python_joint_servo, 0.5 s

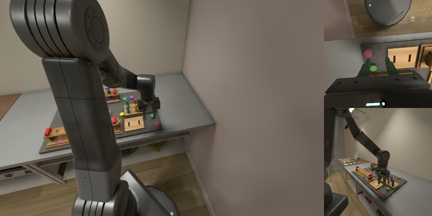R joints 53 30 100 1 50 -20, 261 -366 93, 0 1 -100, 55 83 1, 42. Torso joints 431. Base. Camera -114 -61 654, 48 -51 -71, -73 -68 0
arm.servo_j([0.917, 0.521, 1.752, 0.013, 0.874, -0.342])
arm.gripper.move(0.042)
torso.move(0.431)
base.move(0.000, 0.000, 0.000)

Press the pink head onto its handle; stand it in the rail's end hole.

arm.servo_j([1.000, 0.595, 1.740, 0.004, 0.810, -0.421])
